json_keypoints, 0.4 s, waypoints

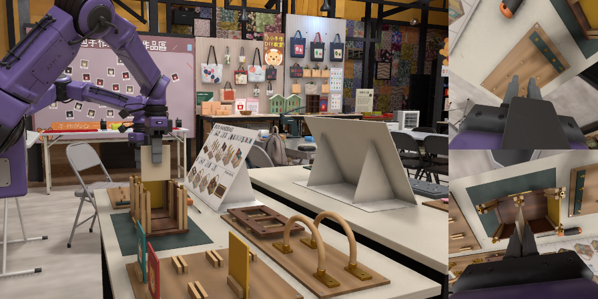R 462 -42 188, -1 0 -100, 11 99 0, 7. L 503 254 118, 0 0 -100, -88 -48 0, 22. Base. Camera 143 -1082 363, 46 88 -14, 89 -46 0
{"right": {"points": [463.2, -41.9, 308.4, 461.0, -55.4, 188.4, 463.9, -28.2, 188.4]}, "left": {"points": [502.4, 254.7, 237.8, 484.7, 244.2, 117.8, 521.2, 264.3, 117.9]}, "base": [0.0, 0.0, 0.000]}

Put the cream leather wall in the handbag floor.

{"right": {"points": [462.6, -42.3, 295.5, 460.9, -52.3, 175.5, 463.1, -32.0, 175.5]}, "left": {"points": [502.1, 254.7, 237.7, 484.4, 244.3, 117.7, 520.9, 264.4, 117.8]}}
